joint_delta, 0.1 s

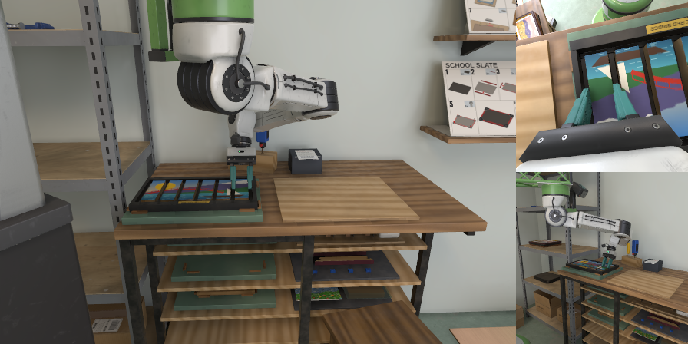R joints 13 80 -109 82 -80 95 -146, 675 196 905, -41 -29 -87, -58 82 0, 41. Torso joints 471. Base. Camera -200 -433 1335, 79 51 -34, 54 -84 0

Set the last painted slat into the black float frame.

R500500500500499499500514 B500500500
